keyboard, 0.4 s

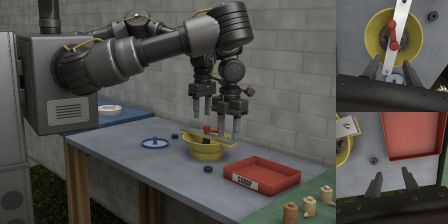R 195 355 1125, 0 100 0, 70 0 -72, 45. L 131 345 1363, 0 100 0, -72 0 -70, 52. Base. Camera 508, 0 24 97, 100 0 0

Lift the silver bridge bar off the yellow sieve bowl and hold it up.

L> f24 w1
